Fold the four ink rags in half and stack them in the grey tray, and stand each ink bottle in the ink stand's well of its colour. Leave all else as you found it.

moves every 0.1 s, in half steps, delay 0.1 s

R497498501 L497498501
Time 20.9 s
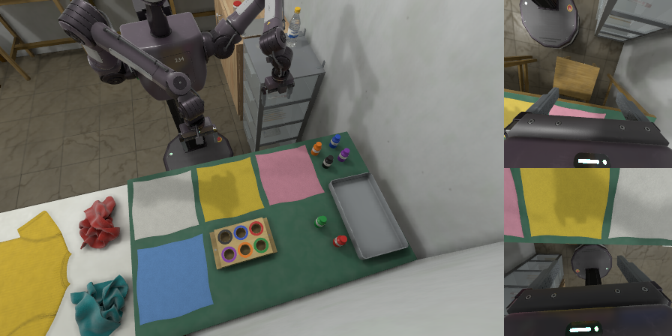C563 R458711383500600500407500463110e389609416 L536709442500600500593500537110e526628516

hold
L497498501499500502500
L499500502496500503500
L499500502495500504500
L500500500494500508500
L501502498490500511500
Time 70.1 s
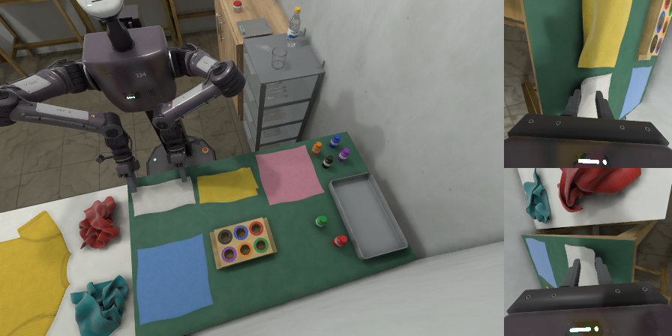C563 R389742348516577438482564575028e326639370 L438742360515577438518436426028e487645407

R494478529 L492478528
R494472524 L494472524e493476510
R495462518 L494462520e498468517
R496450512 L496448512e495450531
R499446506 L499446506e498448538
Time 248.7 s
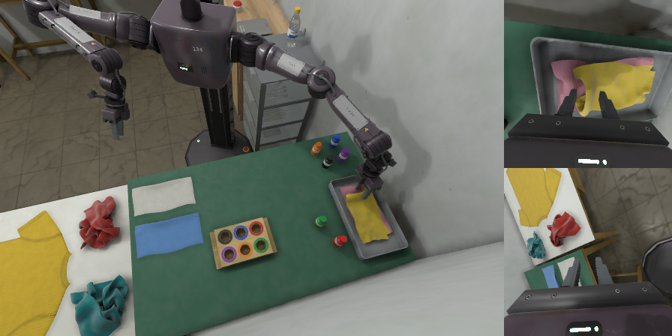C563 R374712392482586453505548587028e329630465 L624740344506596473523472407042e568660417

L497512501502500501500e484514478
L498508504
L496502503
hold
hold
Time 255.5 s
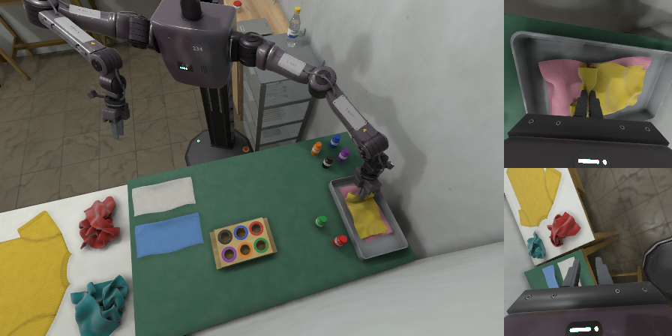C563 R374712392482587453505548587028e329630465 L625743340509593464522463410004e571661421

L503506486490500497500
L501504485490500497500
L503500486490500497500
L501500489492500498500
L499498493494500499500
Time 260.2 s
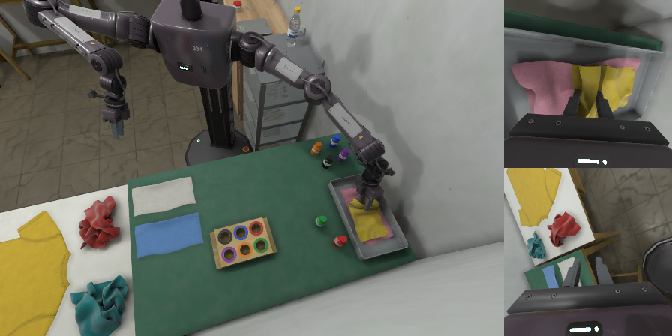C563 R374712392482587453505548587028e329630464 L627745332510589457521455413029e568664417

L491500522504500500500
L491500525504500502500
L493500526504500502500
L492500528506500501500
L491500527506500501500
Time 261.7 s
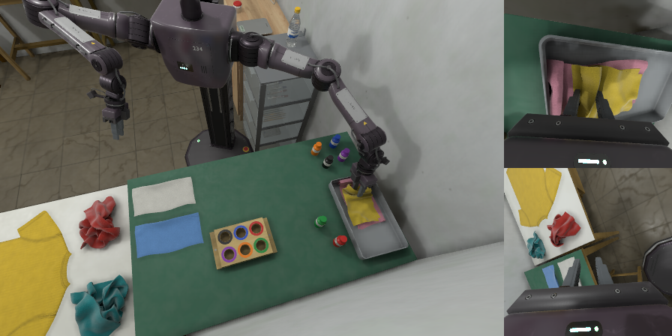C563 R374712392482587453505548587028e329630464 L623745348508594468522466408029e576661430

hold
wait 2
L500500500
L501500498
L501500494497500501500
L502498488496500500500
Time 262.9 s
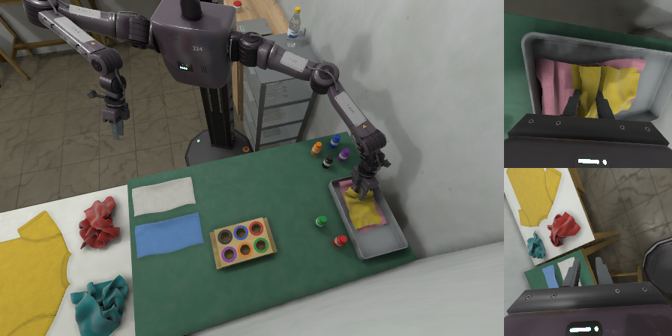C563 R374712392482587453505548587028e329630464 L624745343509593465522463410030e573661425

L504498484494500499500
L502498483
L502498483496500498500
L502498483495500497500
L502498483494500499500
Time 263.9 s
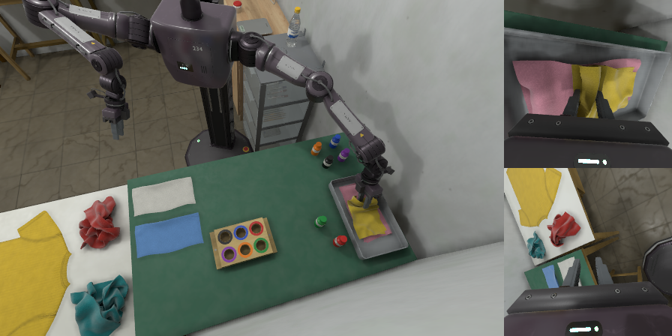C563 R374712392482587453505548587028e329630464 L627745333510590458521457412030e568664417

L502498488496500498500
L500498491496500498500
L499498493
hold
hold
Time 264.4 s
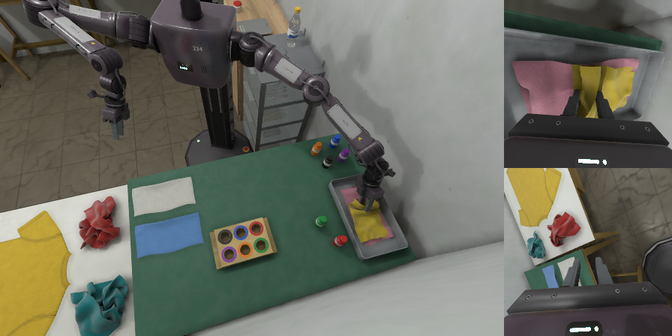C563 R374712392482587453505548587028e329630464 L628745331511589456521455413029e565666414

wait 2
L496496503
L496492503498500499492
L498492504
L500492504500498500484
L495494504
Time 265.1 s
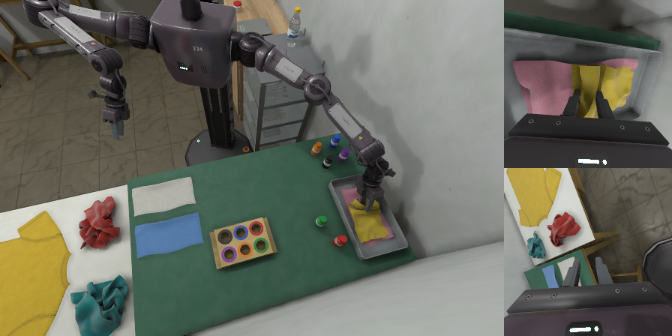C563 R374712392482587453505548587028e329630465 L628744331511589456521454413030e566665415

L495498504500500500470
L496500507
L496500507
L496498507
L496500507
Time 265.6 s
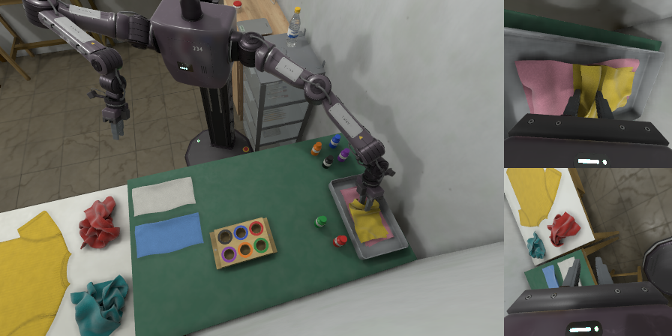C563 R374712392482587453505548587028e329630465 L627744331511589456521455413014e567665416

hold
hold
hold
hold
hold
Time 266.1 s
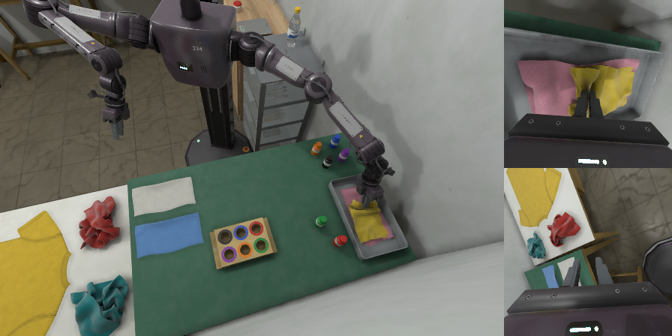C563 R374712392482587453505548587028e329630464 L627744331511589456521454414004e567664417

hold
L496496507
L495488509
L496480512
L495474513
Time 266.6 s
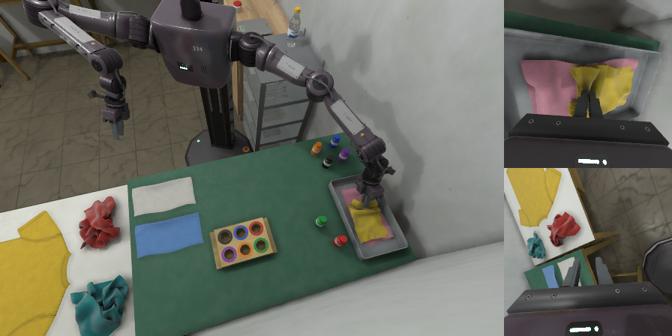C563 R374712392482587453505548587028e329630464 L627742332511589456521455413003e569662419

L494468515
L494464515
L493464514
L493468512
L497472510
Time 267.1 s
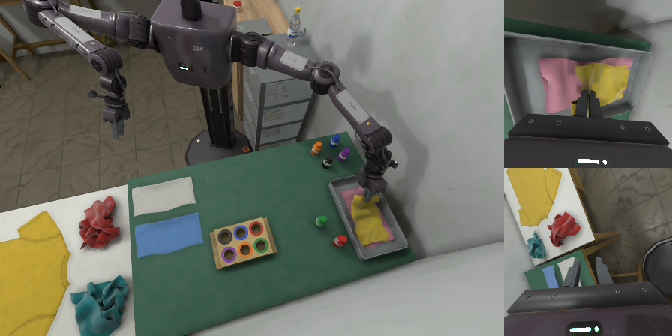C563 R374712392482587453505548587028e329630465 L626734335511589456521455413003e573658426

L497478505
hold
hold
L498496504
hold
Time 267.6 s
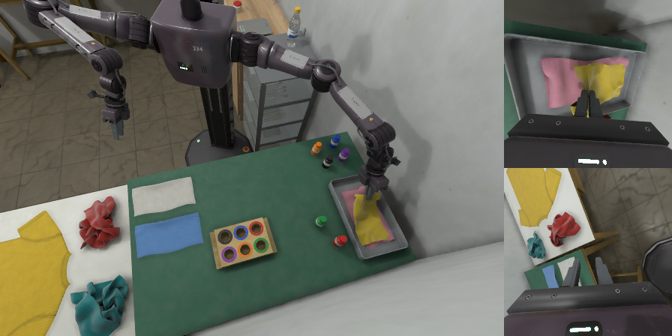C563 R374712392482587453505548587028e329630465 L626731336511589456521455413003e574658426

L498496504498500499500
L499488497494500499500
L501474489490500497500
L504462480484500496500
L506452471480500496500
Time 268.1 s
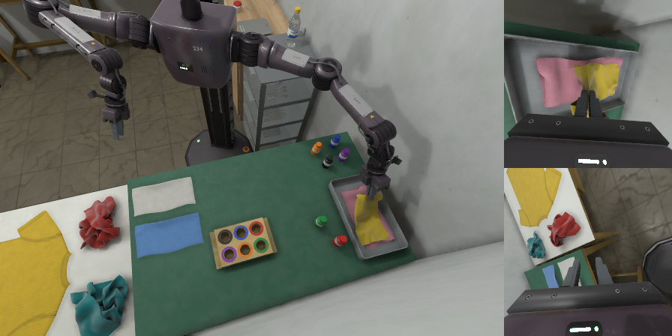C563 R374712392482587453505548587028e329630465 L627727333512585449520448417003e575657429

L509448471478500495500
L507448470476500494500
L506448471478500495500
L506448471479500493500
L507450470480500494500
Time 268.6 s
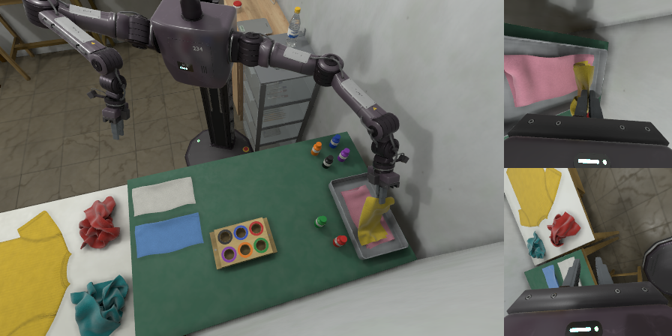C563 R374712392482587453505548587028e329630465 L629713324516573433517431429003e577658434

L507450470480500494500
L505448469480500496500
L506446471480500496500
L504446480481498497500
L502444488484496501500
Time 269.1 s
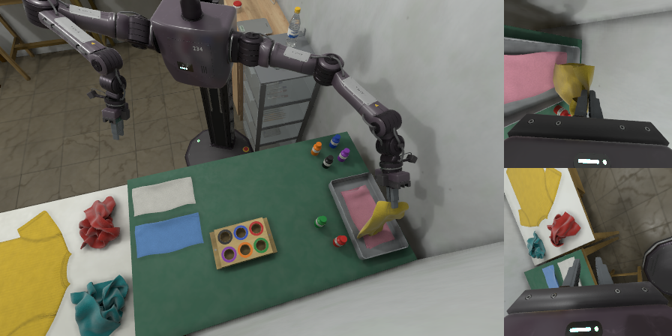C563 R374712392482587453505548587028e329630465 L632699316519559422515419443003e577657434

L499444502490494506500
L495446513496492512500
L490452524498490512500
L487460529499488515500
L488472532501482519500
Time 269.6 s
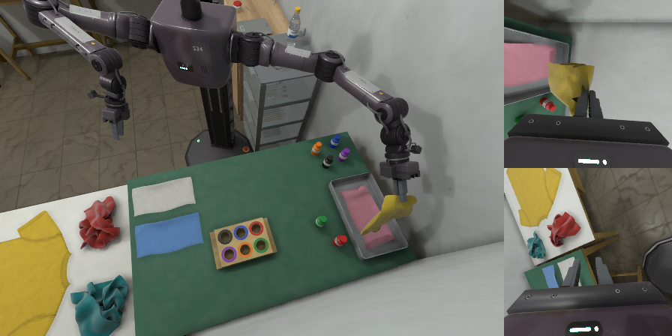C563 R374712392482587453505548587028e329630465 L630686319520557421528419449003e579657439

L487484529503476520500
L487492529505474521500
L487494529505474521500
L485494533505474521500
L484494535503474520500
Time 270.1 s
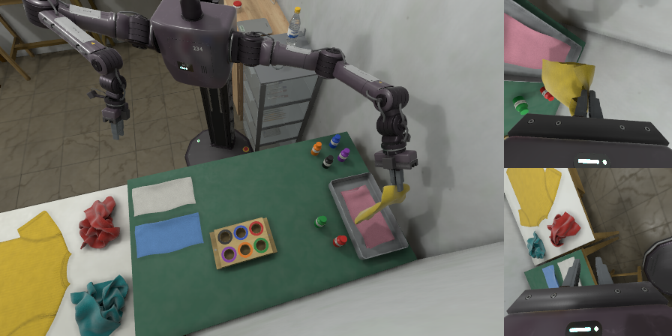C563 R374712392482587453505548587028e329630464 L627684327526565429555429455003e580657442

L484496535503474520500
L485496533504474522500
L486496531504474522500
L485496528505474521500
L486496527503474520500
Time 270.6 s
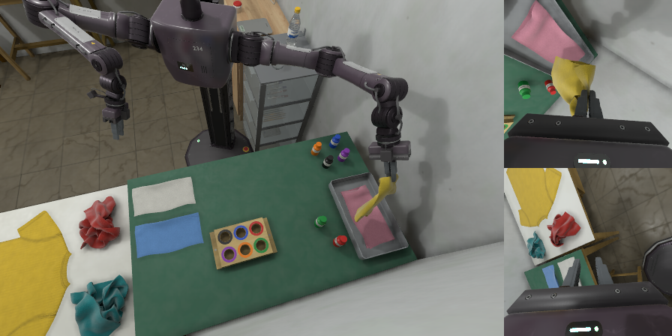C563 R374712392482587453505548587028e329630464 L624684335529573438577444470003e580657444

L488498523502474522500
L492498516499474520500
L493496512495474518500
L494496511492474519500
L497496510492472519500
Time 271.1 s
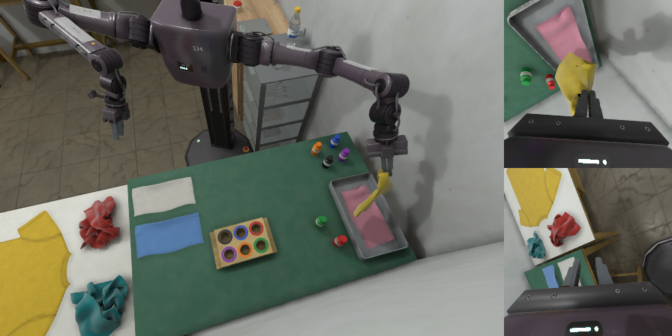C563 R374712392482587453505548587028e329630464 L622683339530577444591459492003e580657443

L495498509492472519500
L495498506492472519500
L496496507492472516500
L497496505493474514500
L499498506496484512500
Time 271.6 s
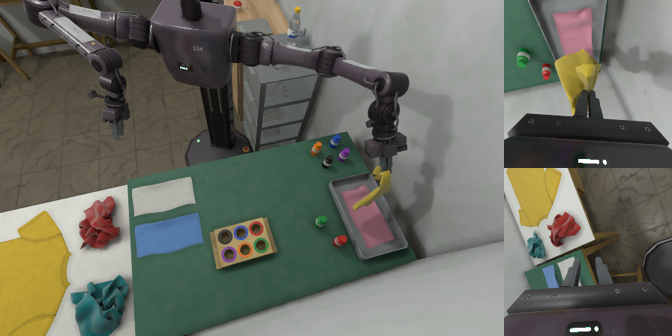C563 R374712392482587453505548587028e329630464 L621683340532578446595475520003e580657442

L498498504
hold
hold
hold
hold
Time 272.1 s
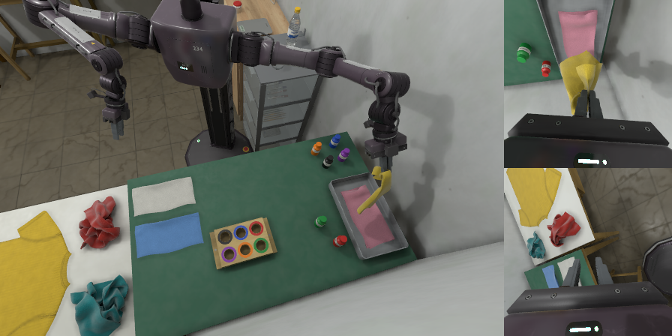C563 R374712392482587453505548587028e329630464 L621684340531579447595478522003e579656442

hold
L498498504496488507500
L497498505493476514500
L497496505492472516500
L498496504492474519500
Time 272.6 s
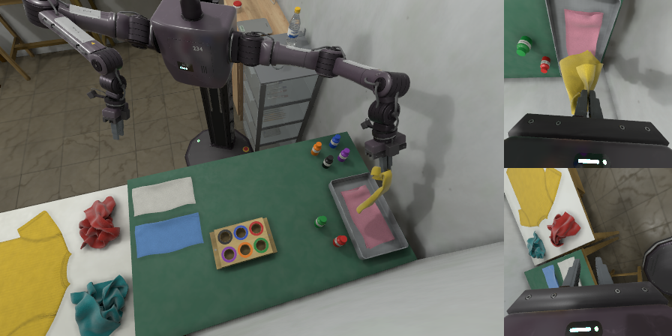C563 R374712392482587453505548587028e329630464 L621684341532579448592487536003e579656441

L498498504492474519500
L498498504492472519500
L499498502491474518500
L500498500486474518500
L500496500486474518500
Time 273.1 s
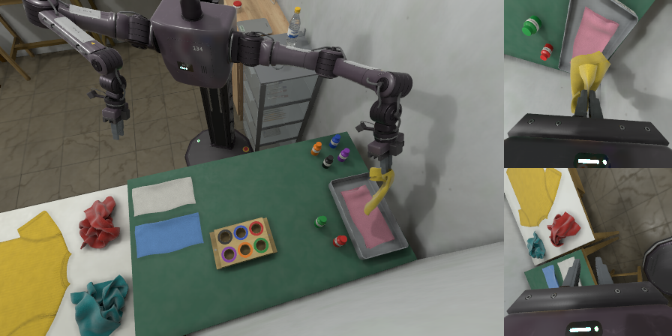C563 R374712392482587453505548587028e329630464 L622684340530580449581507558003e579656440

L500496500486476518500
L498496499486476518500
L500498500484476517500
L499498497484476517500
L499498497486476518500
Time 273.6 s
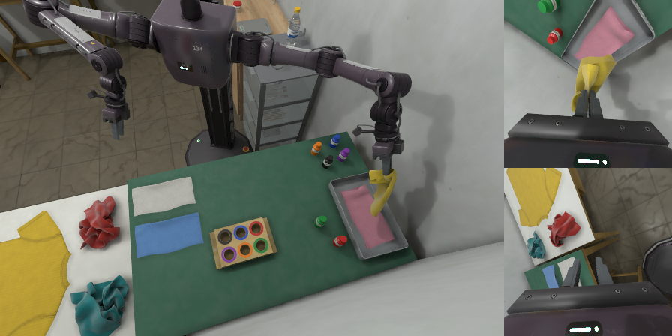C563 R374712392482587453505548587028e329630464 L622684339529578445563528573003e580656442

L502496496486474518500
L502496496486474518500
L503498495486476518500
L503498495484476518500
L503498495484476518500
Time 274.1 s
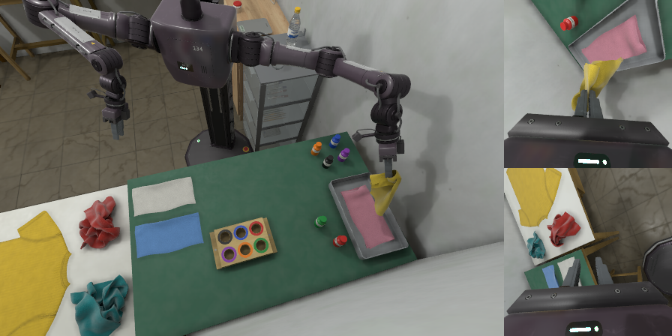C563 R374712392482587453505548587028e329630464 L623684337529576442538547580003e580657443

L504498493484476517500
L505498487482480518500
L507500479479486518500
L510502472475490518500
L512502464473492517500
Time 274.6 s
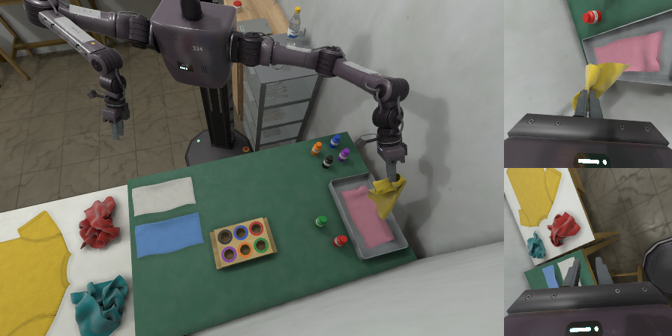C563 R374712392482587453505548587028e329630464 L625684331526569433514566574003e580658444

L515502463471494516500
L514502460471494516500
L514502460471494516500
L512502459471494516500
L512504459474496511500
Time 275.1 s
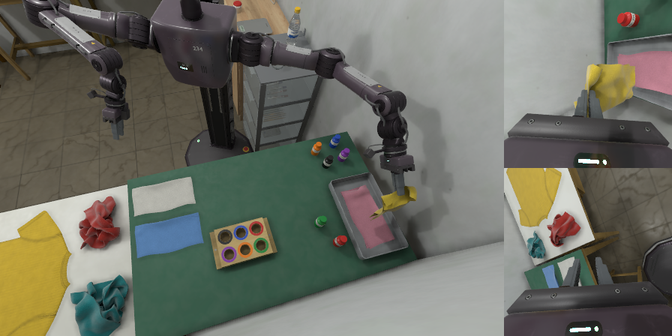C563 R374712392482587453505548587028e329630465 L630686320521554418498584554003e580658442

L514506456478496504500
L513508455479498500500
L511510454480498499500
L511510454483498498500
L510510455483498498500
